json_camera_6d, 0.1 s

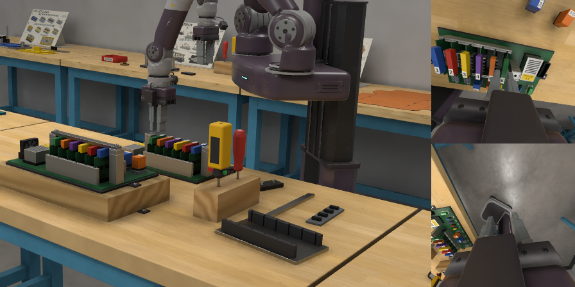R -38 -299 2371, -4 97 24, 60 -17 79, 40. L -172 -49 1955, -4 97 24, -81 -17 57, 16. Base. Camera 1415, 4 -97 -24
{"right": {"position": [-0.038, -0.299, 2.371], "rotation": [-0.803, -0.173, 0.571, 0.595, -0.169, 0.786], "gripper": 0.040}, "left": {"position": [-0.172, -0.049, 1.955], "rotation": [-0.591, 0.165, -0.789, -0.805, -0.174, 0.567], "gripper": 0.016}, "base": [0.000, 0.000, 0.000]}

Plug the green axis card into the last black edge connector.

{"right": {"position": [-0.037, -0.299, 2.371], "rotation": [-0.803, -0.174, 0.570, 0.595, -0.169, 0.786], "gripper": 0.040}, "left": {"position": [-0.159, -0.083, 1.918], "rotation": [-0.590, 0.167, -0.790, -0.806, -0.173, 0.566], "gripper": 0.016}, "base": [0.000, 0.000, 0.000]}
